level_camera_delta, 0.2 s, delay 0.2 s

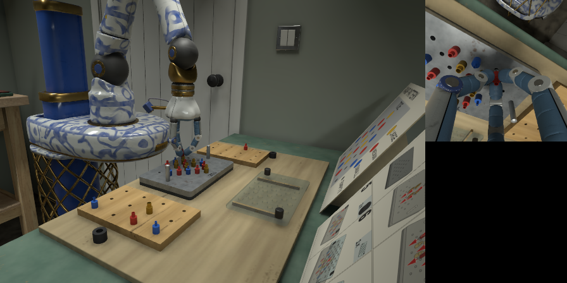R -74 236 709, -1 100 0, 49 0 87, 7, tips 0 -11 146, 10 6 146, -9 5 146. Base. Camera 301, 1 28 96, 100 -3 0

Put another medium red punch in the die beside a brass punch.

R500509500500500500493t500510495i487493493m514492492 B500500500
